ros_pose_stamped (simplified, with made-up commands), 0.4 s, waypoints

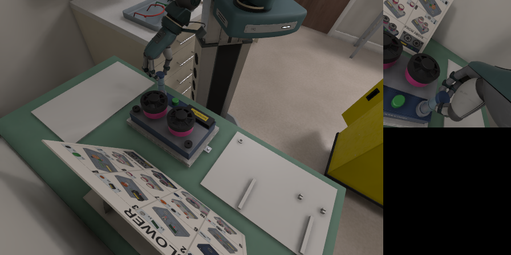R 211 -368 160, 1 0 -100, 32 -95 0, 20, tips 14 28 124, 26 62 125, 5 63 125. Base. Camera 716 -421 563, -54 20 -81, 26 96 6
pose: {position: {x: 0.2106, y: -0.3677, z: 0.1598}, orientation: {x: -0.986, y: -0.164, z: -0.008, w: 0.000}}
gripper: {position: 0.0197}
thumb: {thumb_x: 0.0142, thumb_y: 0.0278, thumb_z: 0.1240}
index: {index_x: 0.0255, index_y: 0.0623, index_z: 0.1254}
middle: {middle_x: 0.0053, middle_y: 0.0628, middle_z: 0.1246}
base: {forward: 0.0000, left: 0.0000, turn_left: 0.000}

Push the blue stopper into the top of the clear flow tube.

pose: {position: {x: 0.2108, y: -0.3676, z: 0.1615}, orientation: {x: -0.986, y: -0.164, z: -0.006, w: 0.003}}
gripper: {position: 0.0052}
thumb: {thumb_x: 0.0158, thumb_y: 0.0450, thumb_z: 0.1186}
index: {index_x: 0.0233, index_y: 0.0539, index_z: 0.1226}
middle: {middle_x: 0.0051, middle_y: 0.0549, middle_z: 0.1221}
